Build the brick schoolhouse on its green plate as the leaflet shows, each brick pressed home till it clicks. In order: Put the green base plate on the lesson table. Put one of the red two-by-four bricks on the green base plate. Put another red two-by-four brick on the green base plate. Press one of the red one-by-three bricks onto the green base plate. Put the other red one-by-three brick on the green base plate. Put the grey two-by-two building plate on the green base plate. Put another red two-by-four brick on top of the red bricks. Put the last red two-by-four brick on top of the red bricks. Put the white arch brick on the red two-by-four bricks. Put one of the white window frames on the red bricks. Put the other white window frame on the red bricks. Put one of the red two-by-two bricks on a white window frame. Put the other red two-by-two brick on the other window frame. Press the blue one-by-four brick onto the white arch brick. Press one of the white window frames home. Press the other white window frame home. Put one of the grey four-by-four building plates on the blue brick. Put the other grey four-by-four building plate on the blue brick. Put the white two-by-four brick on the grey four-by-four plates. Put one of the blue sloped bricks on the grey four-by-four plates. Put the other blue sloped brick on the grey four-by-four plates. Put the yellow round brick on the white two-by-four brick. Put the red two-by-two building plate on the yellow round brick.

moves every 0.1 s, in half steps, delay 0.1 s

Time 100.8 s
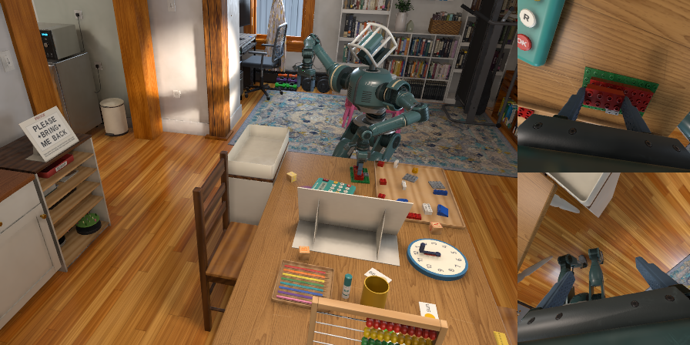C530 R579681840501600501438500579110e592622913 L638744691500600500515500599062e708668706

L498508500
hold
hold
L500502500500500500500
hold
hold
L500504500
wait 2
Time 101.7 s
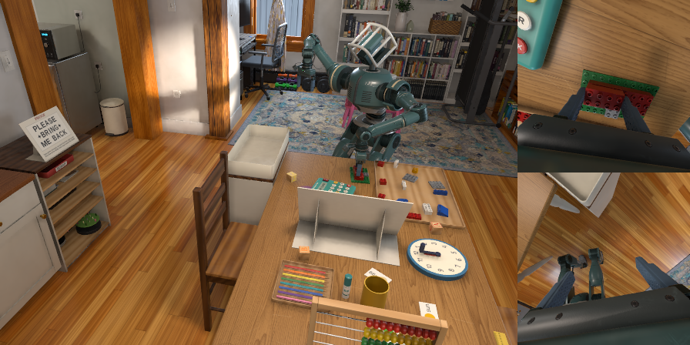C530 R579681840501600501438500579110e592622913 L637746691500600500515500599062e707669706

L500516500e496496501
Re500500500 L500526500e492502501
L500530500
hold
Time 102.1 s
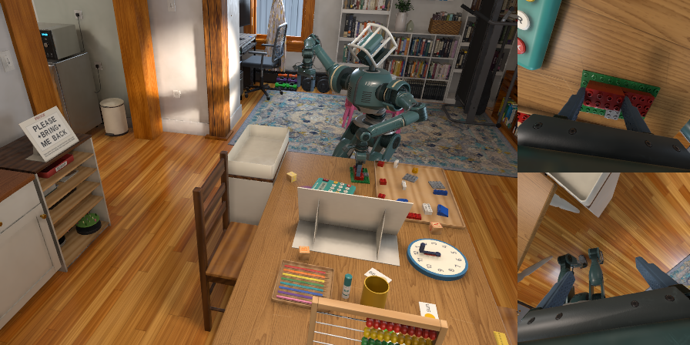C530 R579681840501600500438500579110e593622913 L637747691500600500515500599062e706668706

L502526500
hold
hold
L500514500
L500504500500500500510
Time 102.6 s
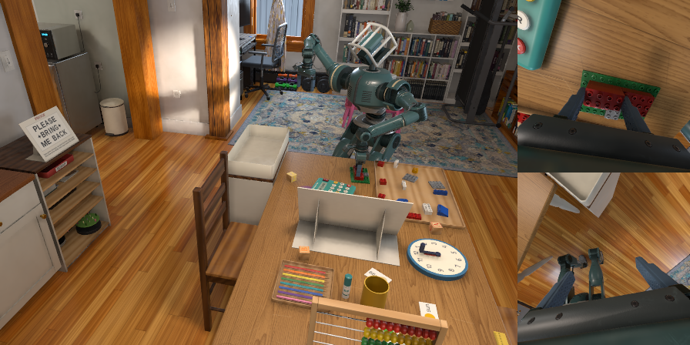C530 R579681840501600500438500579110e592622913 L637747691500600500515500599062e706668706

L500502500500500500508
L500500500
hold
L500494500
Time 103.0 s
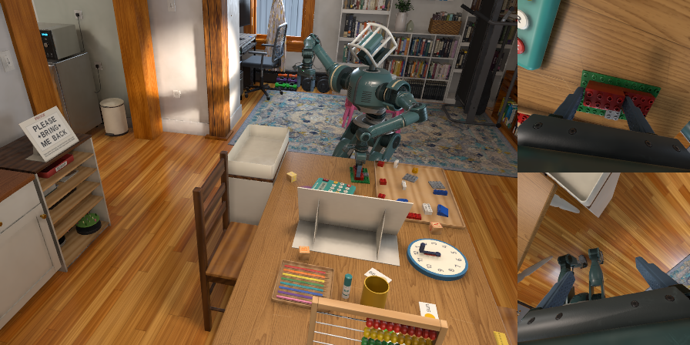C530 R579681840501600501438500579110e592622913 L637747691500600500515500599070e706668706

L500480500
L504462499
L526462487
L550472474500496500476
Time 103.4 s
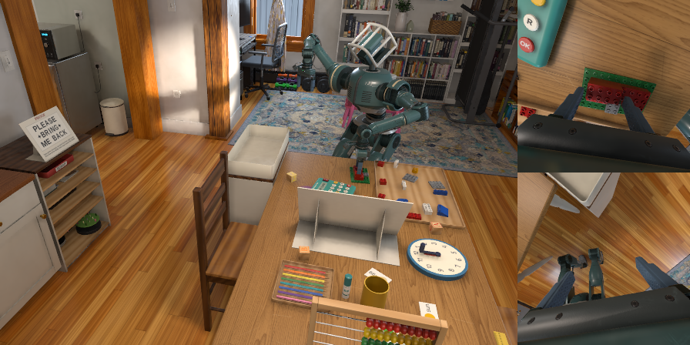C530 R579681840501600501438500579110e592622913 L638742691500600500515500599070e708667706

L576486462500494500500
L591494456500494500500
L597500452500494500500
L599500451500494500500
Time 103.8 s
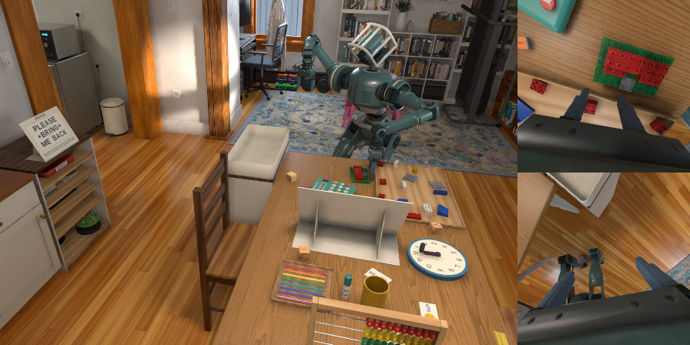C530 R579681840501600501438500579110e592622913 L655739682500600500511500599047e722667707

L597500452500494498500
L595500452500494498500
L597502450500494500500
L597502452500494500500
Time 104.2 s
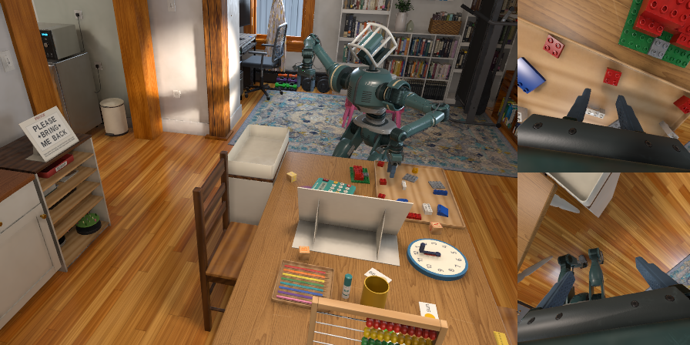C530 R579681840501600501438500579110e592622913 L676739672500600500506500600046e736669712

L597500452500494498500
L597500450500494498500
L599500451500494500500
L599500451500492500500
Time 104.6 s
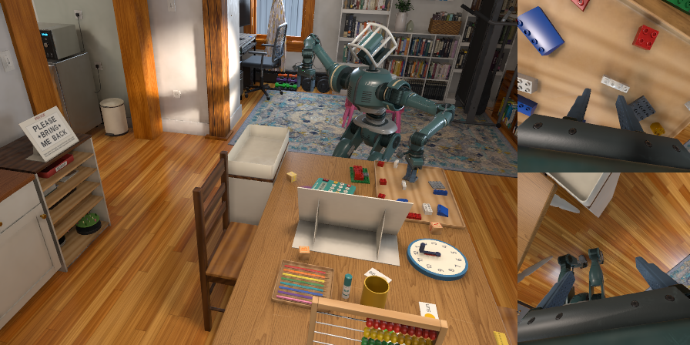C530 R579681840501600501438500579110e592622913 L698739661500600500502500600046e746671716

L597500452500492500500
L595500452498494500500
L591500456498494498500
L578500460500496498500
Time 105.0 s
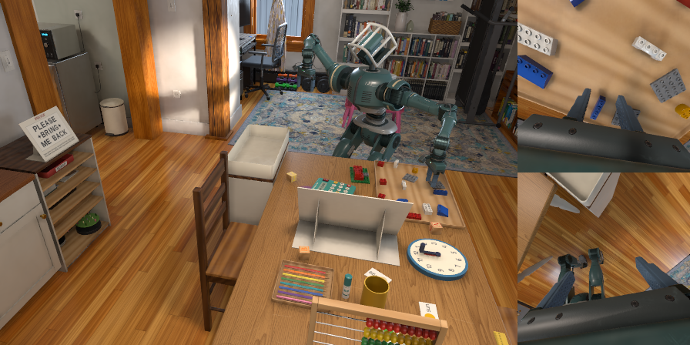C530 R579681840501600501438500579110e592622913 L719739651499600500497500600046e750672718

L565500466500496500500
L548500476
L526500487
hold
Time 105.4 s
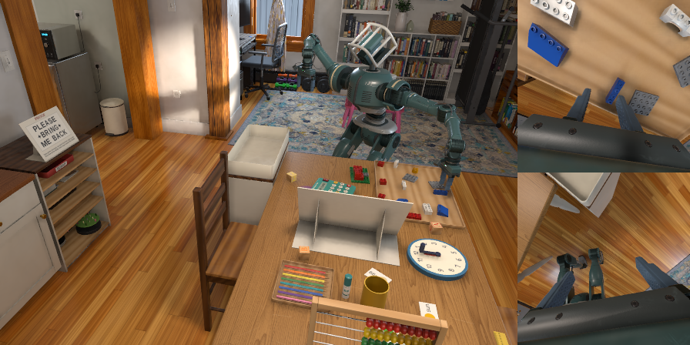C530 R579681840501600501438500579110e592622913 L731739644499600500494500600046e748672717

hold
hold
hold
B501504496
B503509490
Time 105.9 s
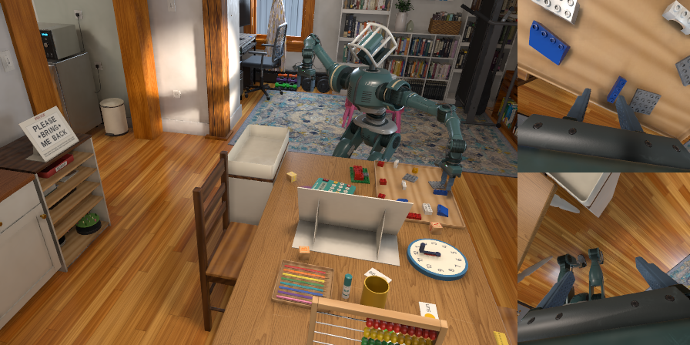C530 R579681840501600501438500579110e592622913 L732739644499600500494500600046e747672717

B505516482
B507522475
B508527469
B509530465
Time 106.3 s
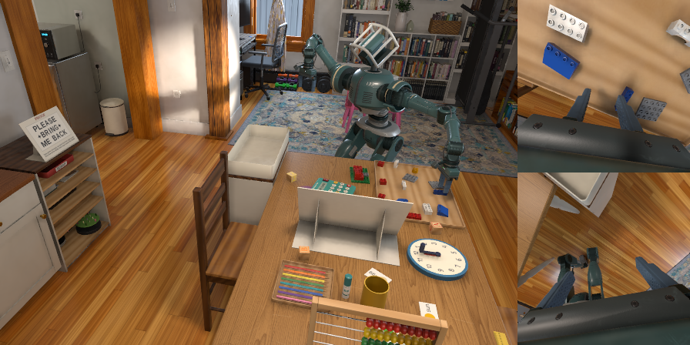C530 R581681839501600500442500582110e599622911 L724739636499600500499500600046e744672708

B510533461
B511534460
B511534461
B510533461
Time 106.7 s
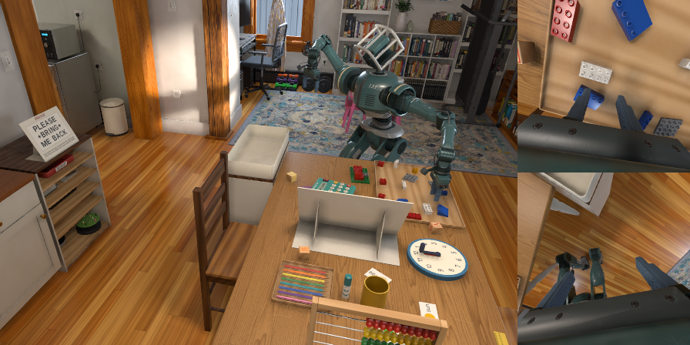C530 R587681836501600500452500588110e613622907 L706739619499600500511500599046e734672688

B509530464
B508527468
B507522474
B505517481
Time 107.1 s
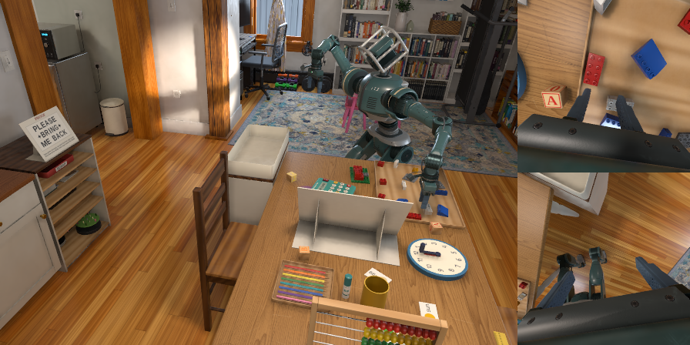C530 R592681833501600500462500592110e625622901 L687739604500600500521500598046e722672670

L500498500 B503510488
hold
hold
hold
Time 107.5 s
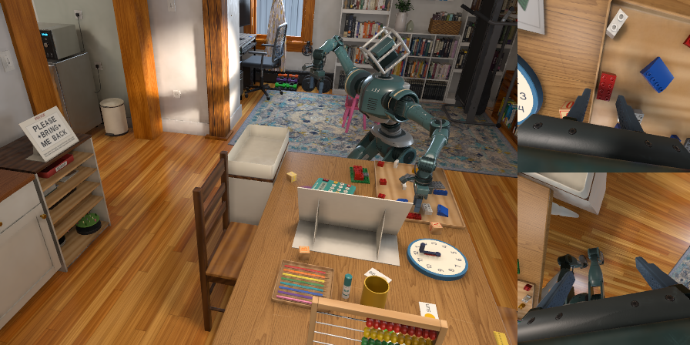C530 R594681832501600500466500594110e630622898 L679739599500600500525500597046e717672664

hold
hold
hold
hold
L504510501
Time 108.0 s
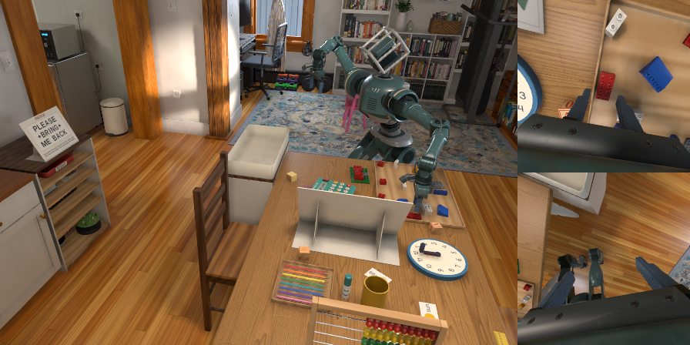C530 R594681833501600500466500594110e630622898 L680739599500600500525500597046e717672664

L508520503500498500500
L506522503
L502520502
L500516500
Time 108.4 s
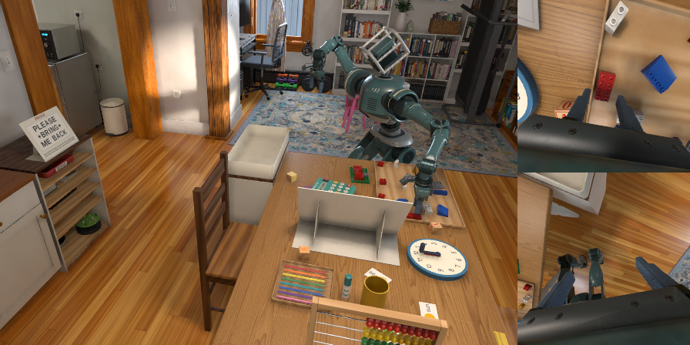C530 R594681832501600500466500594110e630622898 L681742600500600500524500597046e718673664

L500510500
L500504500
hold
hold
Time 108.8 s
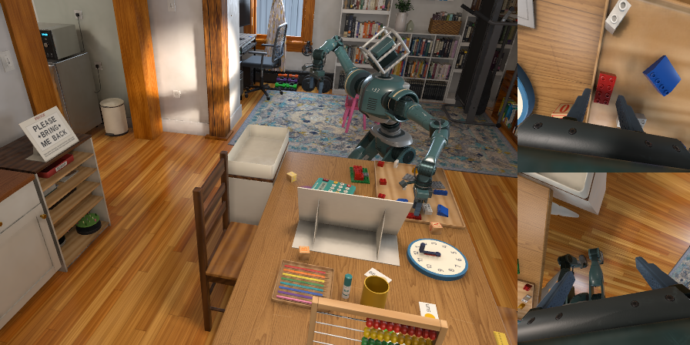C530 R594681832501600500466500594110e630622898 L681744600499600500524500597046e717673664

L498512502
L496524501
L496526501
L498522500
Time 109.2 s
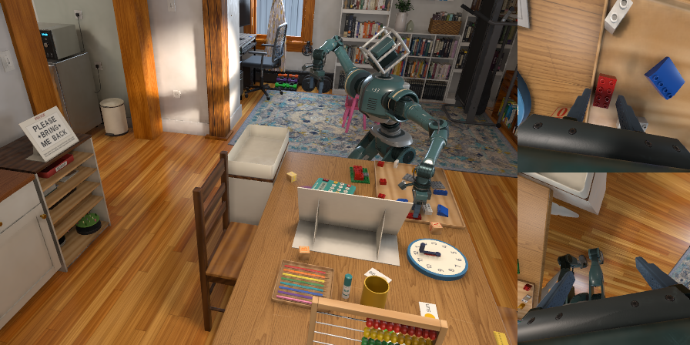C530 R594681832501600500466500594110e630622898 L680748600500600500524500597046e716673664

L500514500
L500510500500500498474
hold
L500500500
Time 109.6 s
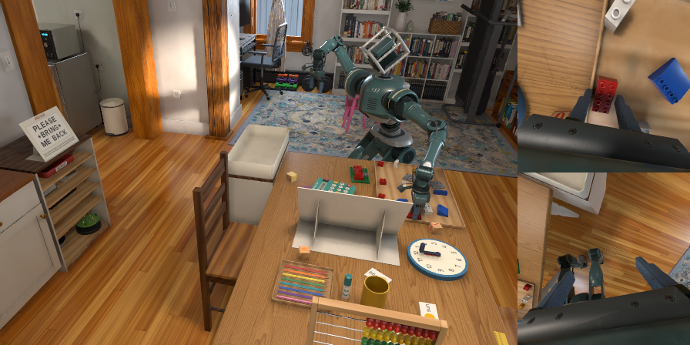C530 R594681832501600500466500594110e630622898 L680751600500600500525500597038e714674663

hold
L500498500
hold
hold
L500480502
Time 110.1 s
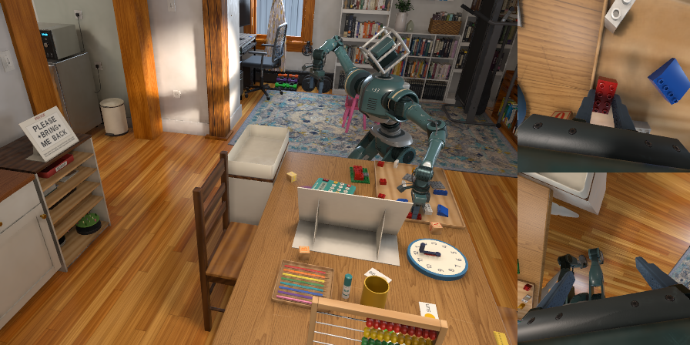C530 R594681832501600500466500594110e630622898 L680751600500600500524500597030e714674663

L497460506500502502500
L488448527500510502500
L481446548500518500500
L475456569500528500500
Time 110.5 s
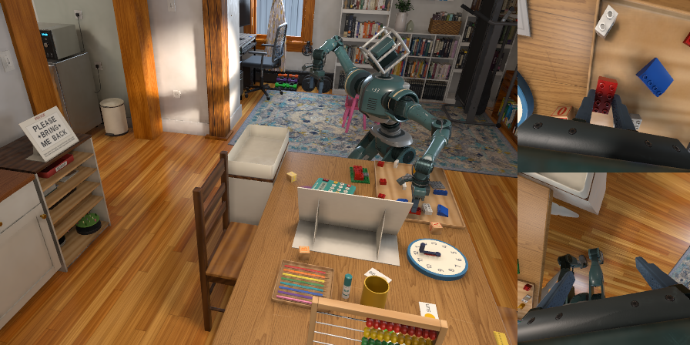C530 R594681832501600500466500594110e630622898 L678742604500600500529500596030e719673664

L469470585502534500500
L464484592502536500500
L464494592502536498500
L466500592502536498500
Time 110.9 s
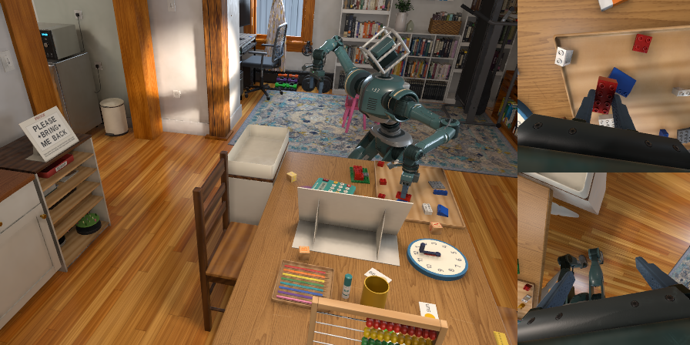C530 R594681832501600500466500594110e630622898 L672736622500600499552501585030e730673668

L466502592502536500500e517506510
L466502592502536500500e509506505
L464500592502536500500e504504503
L466502592502536500500e496504499
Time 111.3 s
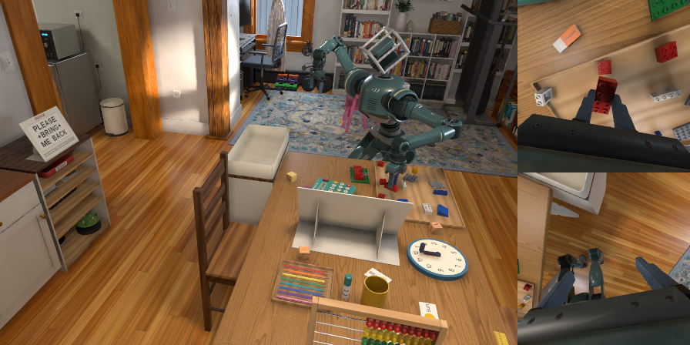C530 R594681832501600500466500594110e630622898 L664736642500600499573500568030e734674670

L466502592502536500500e491500495
L466500592502536500500
L466500592502538500500
L466500590502536500500
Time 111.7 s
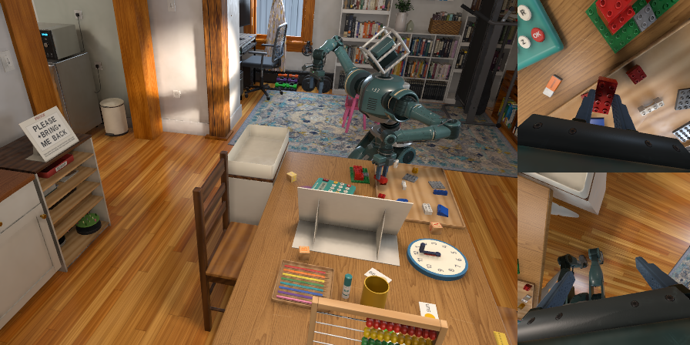C530 R594681832501600500466500594110e630622898 L656736662500600500589500545030e732674669

L464500592502536500500
L464500592500536500500
L466500590500536500500
L466502590502536500500
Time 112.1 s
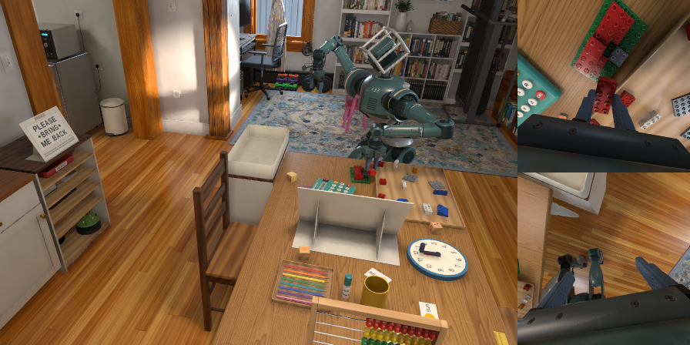C530 R594681832501600500466500594110e630622898 L649736682500600499598500519030e723672665

L466502590502536500500
Re500500500 L469502579502532500500e429490490
L475502565502526500500
L481500550500520500500
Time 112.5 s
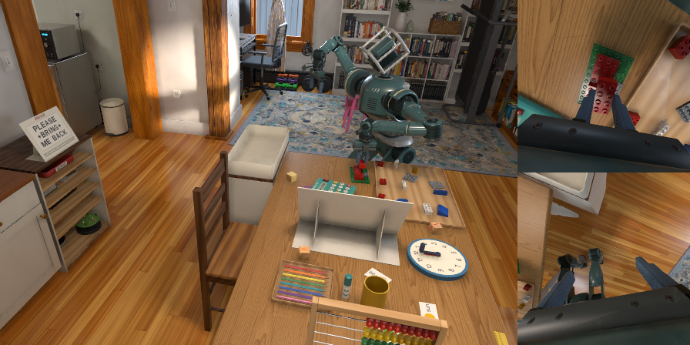C530 R594681832501600500466500594110e630622898 L642737700500600500600500494030e707671662

L487502535500512500500
L494504517500506500500
L497504504
hold
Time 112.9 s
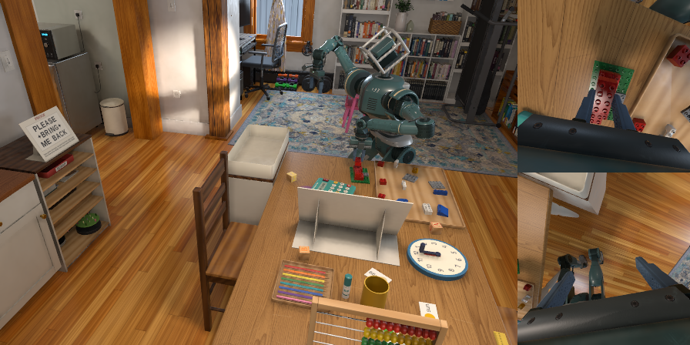C530 R594681832501600500466500594110e630622898 L639737707501600500599499485030e698670662

L500502500
hold
hold
hold
L500508502500502500500
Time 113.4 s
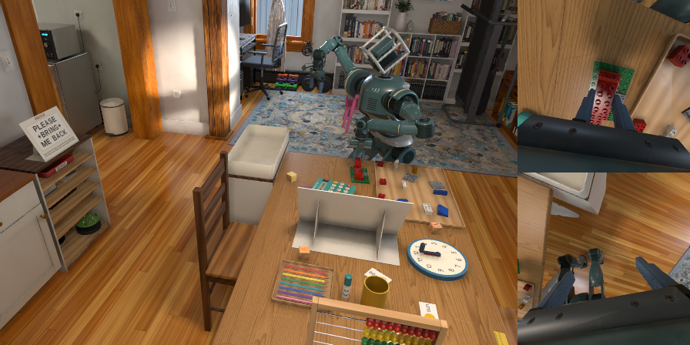C530 R594681832501600500466500594110e630622898 L639738707500600500599499486030e698671662

L501518504
L501522504
L502524502
L500520498
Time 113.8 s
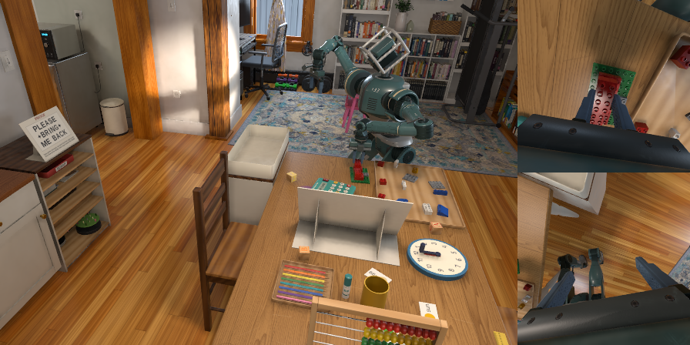C530 R594681832501600500466500594110e630622898 L639741707501600500599499485030e697671662

L499518496
L498514498
L500510500
hold
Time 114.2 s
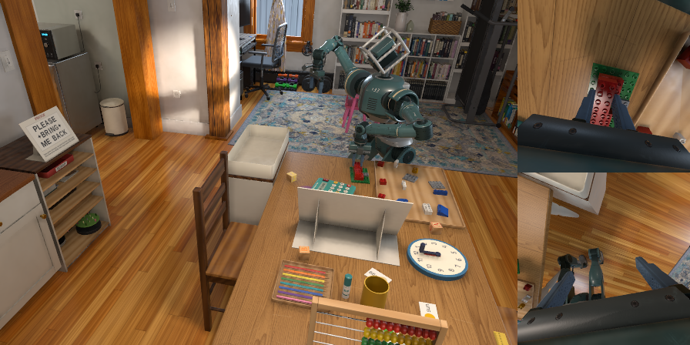C530 R594681832501600500466500594110e630622898 L639745707501600500599499485030e697673662

hold
L500504500
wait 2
L500516500
L502526500
L502526500
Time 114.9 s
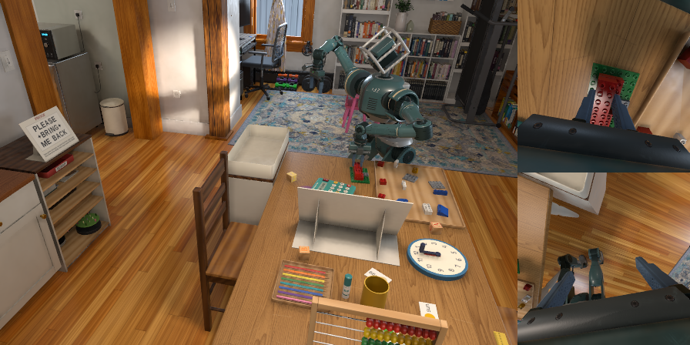C530 R594681833501600500466500594110e630622898 L639745707500600499599499485030e696673662

L500524498502500500500
hold
hold
hold
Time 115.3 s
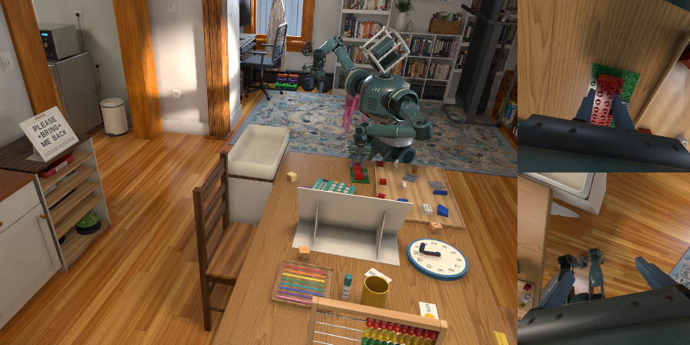C530 R594681833501600500466500594110e630622898 L639746707500600499599500485030e697673662

L502512498
L502502498502500500510
L502500498502500500509
hold
hold
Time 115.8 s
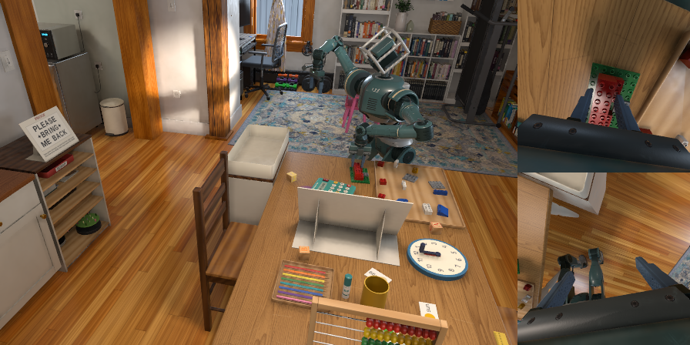C530 R594681832501600500466500594110e630622898 L640746707500600500599500485039e697673662

L498496500
L500478500
L502462498
L513468490498490500500
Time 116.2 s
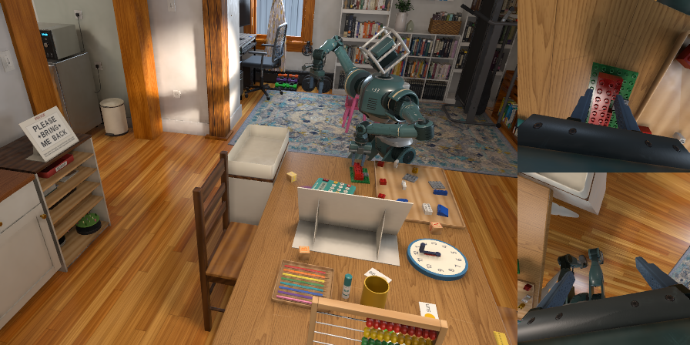C530 R594681832501600500466500594110e630622898 L640743707500600500599500485039e698673662

L527482479498478500539
L538492473500468500500
L542496469500464498500
L545500468500464498500
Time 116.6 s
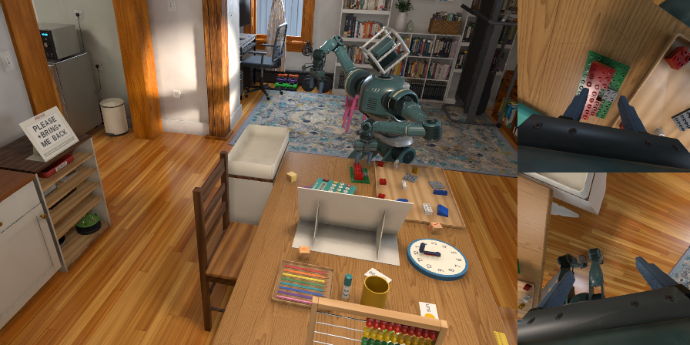C530 R594681832501600500466500594110e630622898 L646739702500600500600500503058e707672662

L545500468500464500500
L547500468500462500500
L544500470500462500500
L545500468500462500500
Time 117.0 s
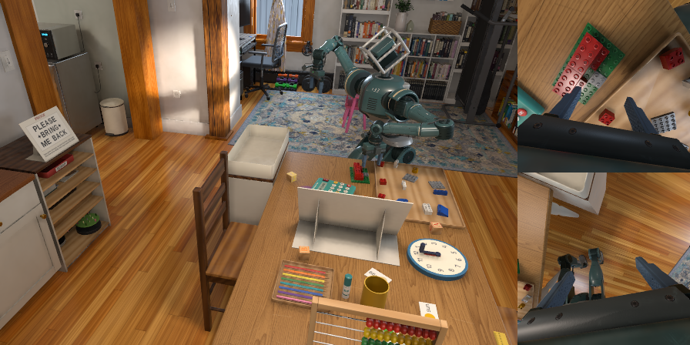C530 R594681832501600500466500594110e630622898 L656739695500600500595500530078e722673665

L545500466500464500500e566508531
L545500466500464500500e566510533
L545502468500464500500e562508534
L545502468498462498500e556508534
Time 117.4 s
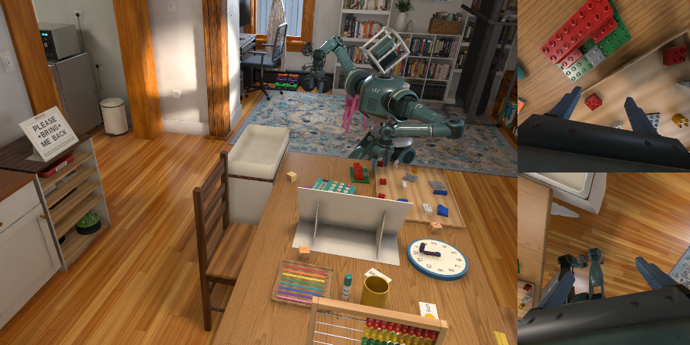C530 R594681832501600500466500594110e630622898 L666739688499600501583500556078e737674672

L545502468498462498500
L545504468500464500500
L547506468500464500500
L545508468500464500500
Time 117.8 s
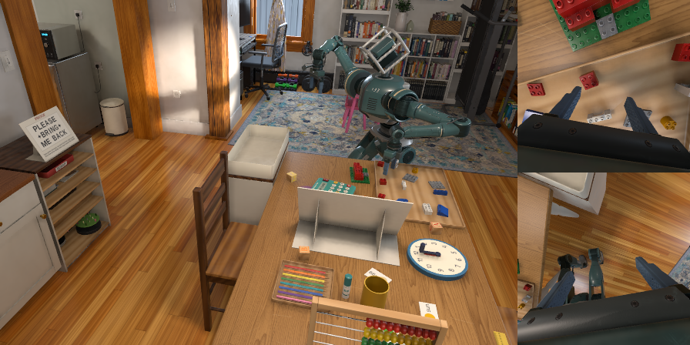C530 R594681832501600500466500594110e630622898 L676740681500600500564500576078e749675680

L545510468500462500500
L545510466498462500500e533506537
L543510467498464498500e530508532
L540512473500468498500
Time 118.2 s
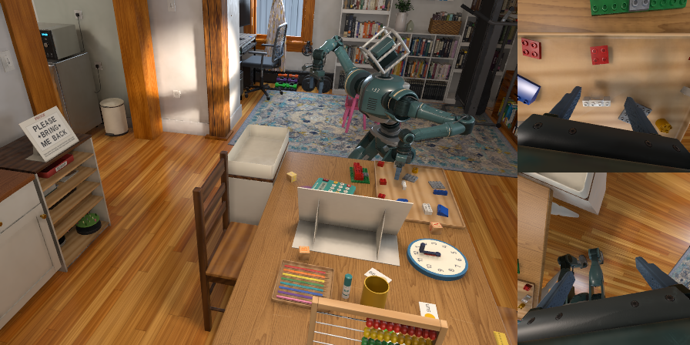C530 R594681832501600500466500594110e630622898 L685742674500600500540500591078e758676688

L533512476500474500500
L525508481500480500500
L516506488500486500500
L509506493
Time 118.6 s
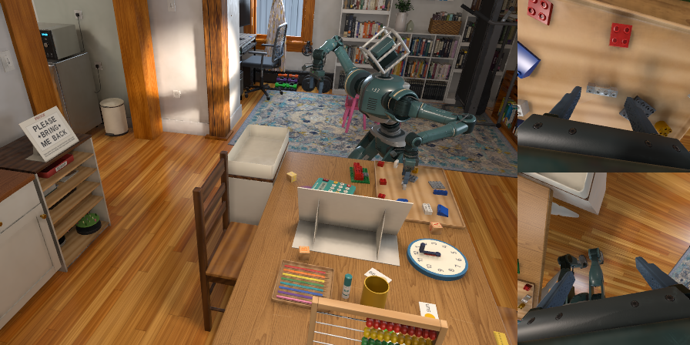C530 R594681832501600500466500594110e630622898 L692744669500600500523500597078e762676693

L504506499500498500500
L500504500
hold
hold
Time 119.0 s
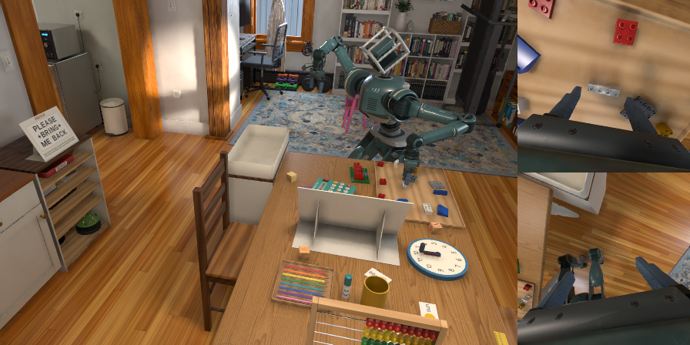C530 R594681832501600500466500594110e630622898 L693745668500600500521500598078e762676694

hold
L502512498
L504524499
L502530498e498506498
L500532500
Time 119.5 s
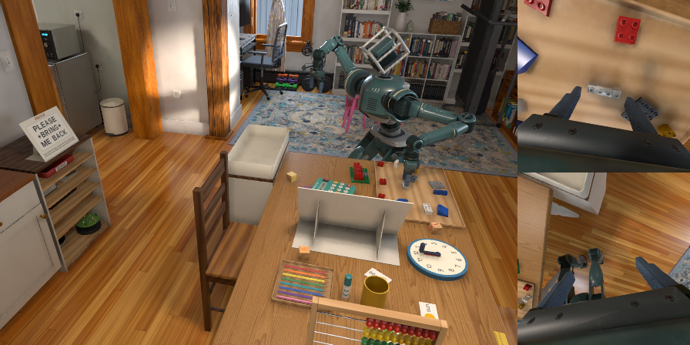C530 R594681832501600500466500594110e630622898 L693747668500600500521500598078e762676694

L500524500
L500512500500502500474
hold
L500498500
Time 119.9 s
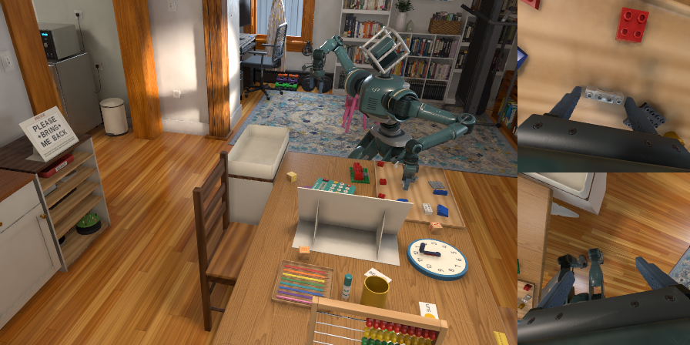C530 R594681832501600500466500594110e630622898 L693752668500600500521500598078e761677693

hold
hold
hold
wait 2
L500482500
